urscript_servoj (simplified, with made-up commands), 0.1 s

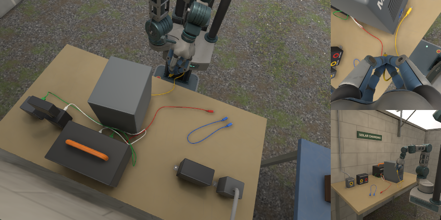R joints 56 -122 -12 116 59 64 -148, 396 6 226, 34 -16 -93, -86 36 -38, 2, tips 0 -8 159, 10 0 160, 0 13 156, -14 0 156. Torso joints 539. Base. Camera 937 54 922, -43 -4 -90, -27 96 9
servoj([0.9788, -2.1225, -0.2021, 2.0212, 1.0374, 1.1191, -2.5872])
rq_move(252)
set_thumb([0.000, -0.008, 0.159])
set_index([0.010, 0.000, 0.160])
set_middle([0.000, 0.013, 0.156])
set_ring([-0.014, 0.000, 0.156])
set_torso([0.539])
set_base([0.000, 0.000, 0.0000])

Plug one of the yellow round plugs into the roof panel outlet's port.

servoj([0.8841, -2.1195, -0.1587, 1.9388, 1.0200, 1.1072, -2.5139])
rq_move(255)
set_thumb([0.000, 0.005, 0.153])
set_index([-0.008, 0.000, 0.150])
set_middle([0.000, 0.006, 0.152])
set_ring([-0.007, 0.000, 0.152])
set_base([0.000, 0.000, -0.0001])
